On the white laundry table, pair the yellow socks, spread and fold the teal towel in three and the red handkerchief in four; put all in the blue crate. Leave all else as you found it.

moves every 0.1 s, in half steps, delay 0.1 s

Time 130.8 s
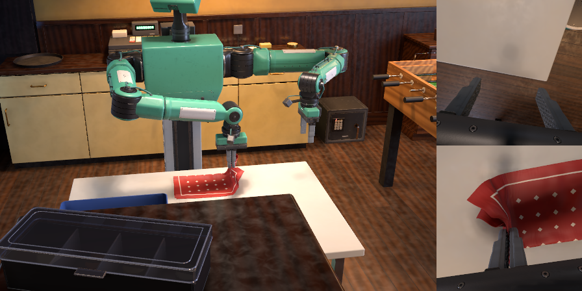C525 R509713677500600500401500487004e421642658 L584694697500600500484500599080e623640780

R401478486
R399498486
R399520486
R405538487
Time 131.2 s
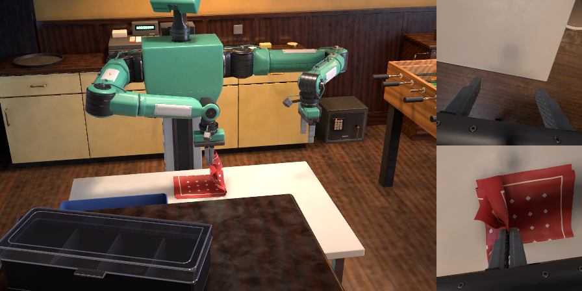C525 R488710673500600500401500487004e400638656 L584694697500600500484500599080e623640781

R410548487
R417552489
R433554492
R449554494
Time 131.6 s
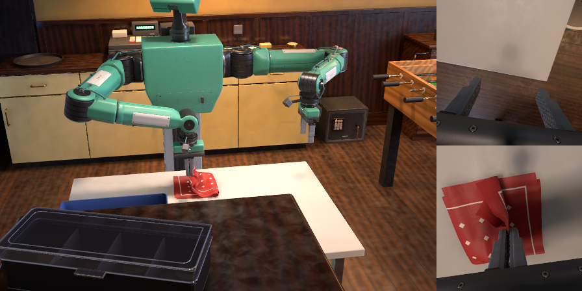C525 R470720671500600500401500487004e382643658 L584694697500600500484500599080e623640781

R463552496
R475544498500500500510
R485526499
hold
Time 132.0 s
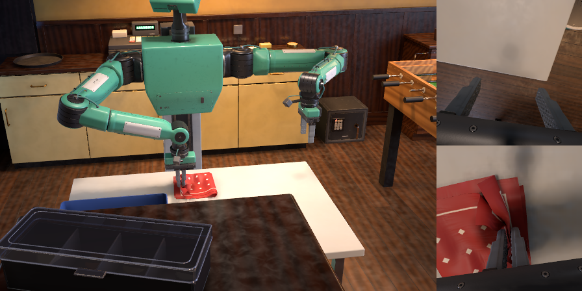C525 R463731670499600501401500487014e375649660 L584694697500600500484500599080e623640781

R496498501
R493496502500500500511
R479492499e480490504
R463484496e468482508
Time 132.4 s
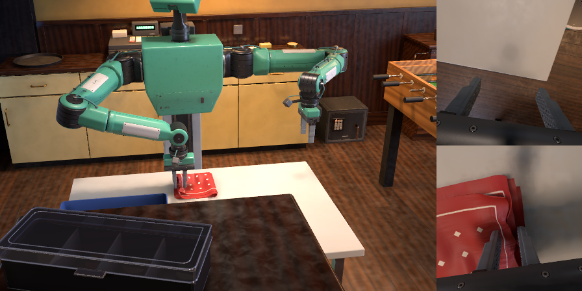C525 R462731669499600500401500487025e374649660 L584694697500600500484500599080e623640781

R458472494e456476511
R461460498500504500503e460476512
R479452508498522499500e474478508
R500452519498544499504e496478501
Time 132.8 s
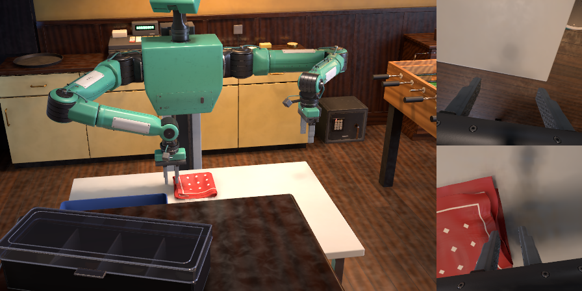C525 R454724668500600500401500490028e366645662 L584694697500600500484500599080e623640781

R514468528498558499500
R522482530496564501503
R525490532496568499500
R525492532496568499504
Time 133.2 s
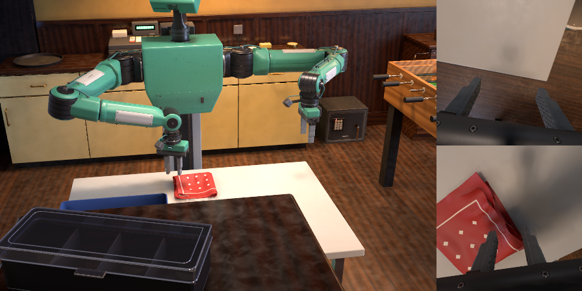C525 R459718675500600497407501537035e369643661 L584694697500600500484500599080e623640781

R523494531497566497500
R525494533497566497504
R525492533497566497500
R525492532497566497504
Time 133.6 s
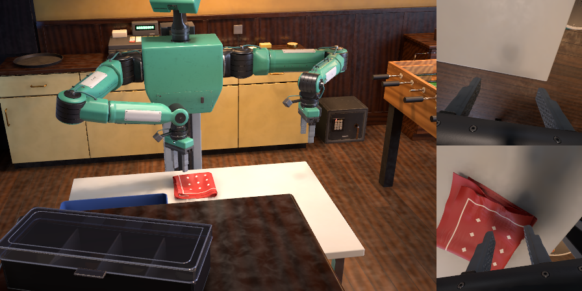C525 R464717680500600495431504572043e374645660 L584694697500600500484500599080e623640781

R523494531496566494500e536510493
R523500531496566494500
R519516525497554497500
R513530519499538497500
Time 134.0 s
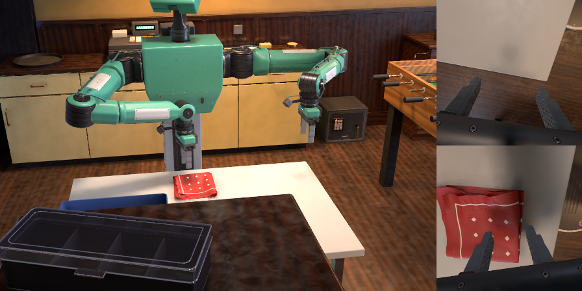C525 R469717686501600492471508595047e382648658 L584694697500600500484500599080e623640781

R504524512499520497500
R501508504499508497500
hold
R497498501
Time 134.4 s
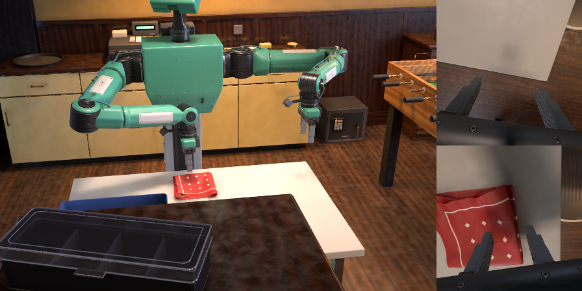C525 R471721688501600491484509598047e385653658 L584694697500600500484500599080e623640781

R497502501
R497522501
R497542501500498500500
R495548503
R496542501
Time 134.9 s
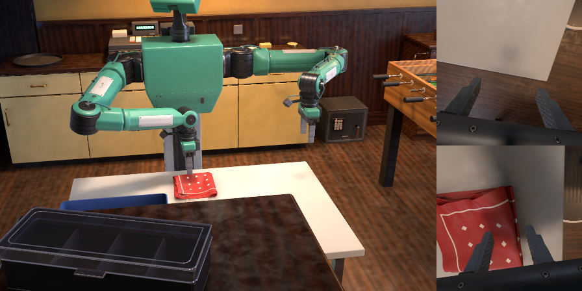C525 R470726688501600491484509598047e385656658 L584694697500600500484500599080e623640781

R496532501
R497522501
R497512501
R497508501
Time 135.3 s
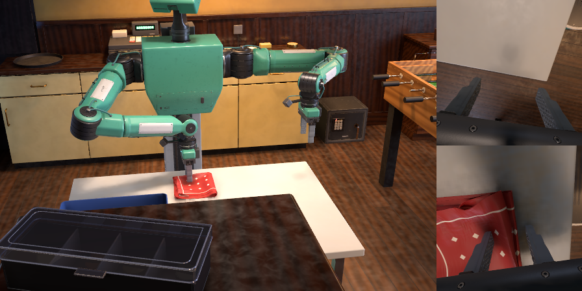C525 R470733688501600491483509598046e385660659 L584694697500600500484500599080e623640781

hold
R498506499500500500490
R499506496
R501504485498500499487
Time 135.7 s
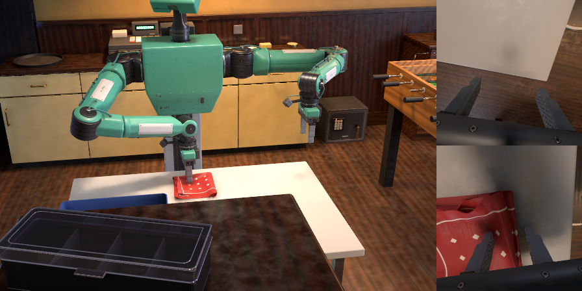C525 R470733688501600492483508598037e384660659 L584694697500600500484500599080e623640781

R502502482
R500504487498500499490
R500504487498500499490
R500504487500500500492
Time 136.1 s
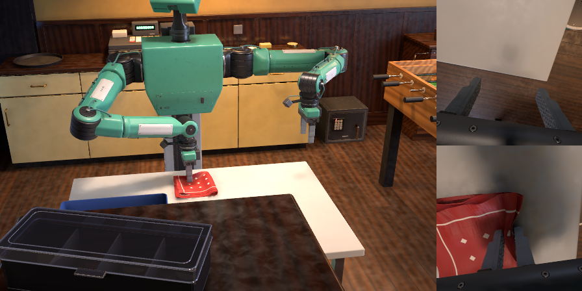C525 R471733686501600491483509598015e384660659 L584694697500600500484500599080e623640780

R501502485500500500493
R498506487
R497504491
R497504497
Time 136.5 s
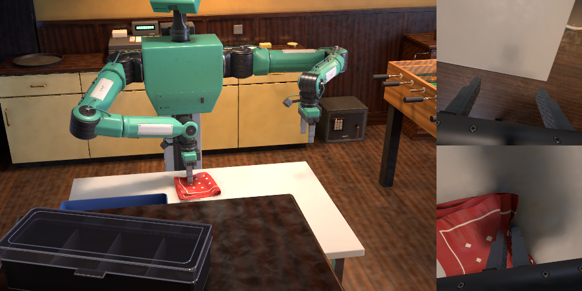C525 R471733683501600491483509598008e384659659 L584694697500600500484500599080e623640780

hold
hold
R497504501500500500497
hold
hold
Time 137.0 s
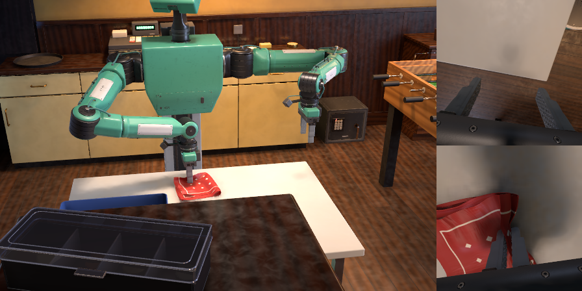C525 R471733683502600491483510598006e384659659 L584694697500600500484500599080e623640780

hold
hold
R496508501502500501506
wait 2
R497492497504500501507
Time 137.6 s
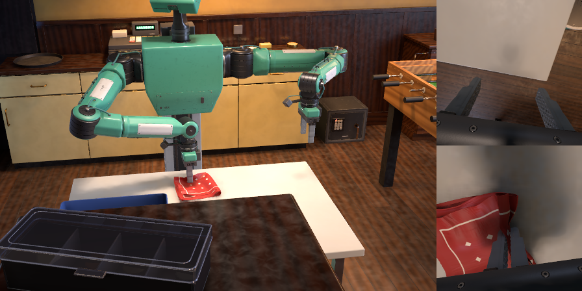C525 R471732683501600491483509598006e384659659 L584694697500600500484500599080e623640780

R497476495506500502500
R499458491508500501507
R499448489510500501507
R499448489510500501500
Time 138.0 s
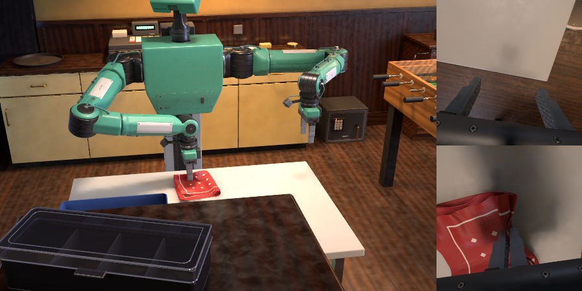C525 R471728681501600495483505598004e383656659 L584694696500600500484500599080e623640780

R500458494508500503500
R499476497
hold
hold
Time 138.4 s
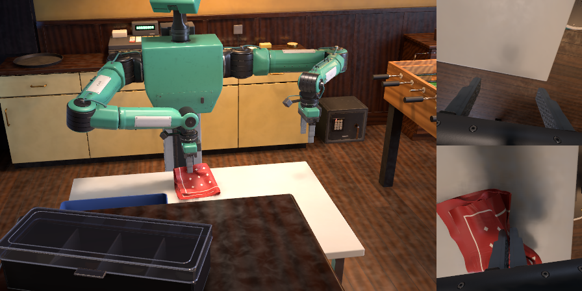C525 R471720680499600500483500598004e382652658 L584694697500600500484500599080e623640781

hold
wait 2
R499502502
hold
R497500501
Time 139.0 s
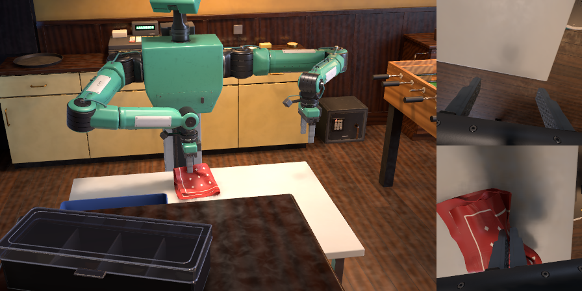C525 R472720680499600500483500598004e382652658 L584694697500600500484500599080e623640781

hold
hold
R499478497
R499456489501498498500
R501434479501492498500
